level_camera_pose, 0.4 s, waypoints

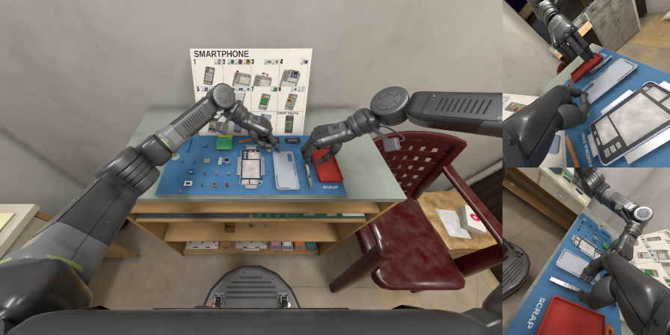R 196 420 349, -10 100 0, -99 -9 10, 20, tips 15 30 124, 24 64 126, 6 64 126, -10 40 66, -22 39 60. L 39 460 441, 14 99 -1, -99 14 9, 0, tips 32 -78 94, 28 -106 124, 5 -40 64, -10 -37 59, -22 -37 55. Base. Head 0 50. Camera 495, 0 79 61, 100 0 0
R549605337490600500401491510020t500500500i500500500m500500500r500500500l500500500 L510615360514599499401514509000t500500500i500500500m500500500r500500500l500500500 B500500500 E500500

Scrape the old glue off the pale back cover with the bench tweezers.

R548613337490600500401490509020m500499500 Lt501501500i501496498 E499499
